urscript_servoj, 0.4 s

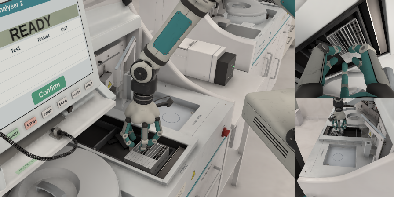R joints -59 44 105 4 30 -85, 324 454 80, -2 3 -100, -77 64 4, 43, tips 0 -30 146, 28 -9 146, 17 24 147, -17 24 146, -28 -9 146. Torso joints 878. Camera -553 695 792, 82 -24 -52, -26 -96 4
servoj([-1.0237, 0.7670, 1.8258, 0.0760, 0.5298, -1.4868])
rq_move(185)
set_thumb([0.000, -0.030, 0.146])
set_index([0.028, -0.009, 0.146])
set_middle([0.017, 0.024, 0.147])
set_ring([-0.017, 0.024, 0.146])
set_little([-0.028, -0.009, 0.146])
set_torso([0.878])

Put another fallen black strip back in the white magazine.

servoj([-1.0116, 0.8437, 1.6434, 0.0133, 0.6508, -1.0010])
set_ring([-0.018, 0.024, 0.146])
